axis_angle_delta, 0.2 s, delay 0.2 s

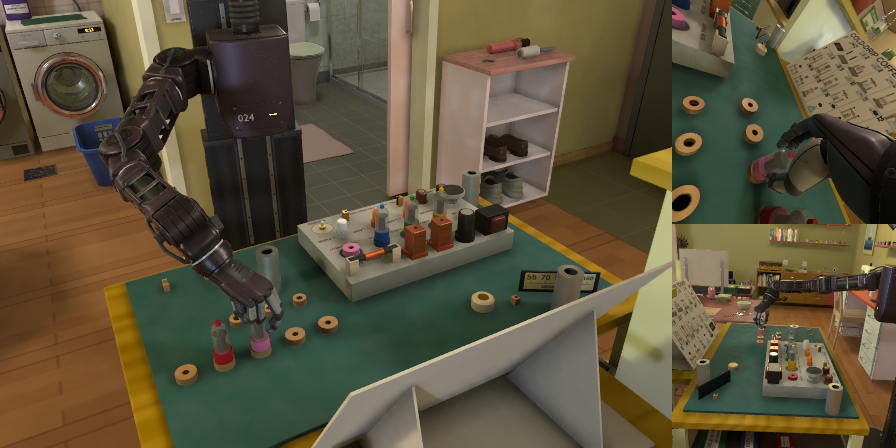R 647 -100 73, 0 0 -100, 54 84 0, 32, tips 13 18 104, 20 62 105, 5 62 105, -8 34 55, -18 33 50. Base. Camera 1367 -146 640, -85 21 -49, 27 96 -4

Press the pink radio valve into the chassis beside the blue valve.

position: 0.0 0.0 -0.2; rotation: -0.12 -0.92 -0.38 0.1; gripper: 3.1; thumb: -0.1 0.2 0.1; index: 0.0 -0.4 0.0; middle: 0.0 -0.2 0.0; ring: 0.0 0.0 0.0; little: 0.0 0.0 0.0
base: 0.0 0.0 0.0
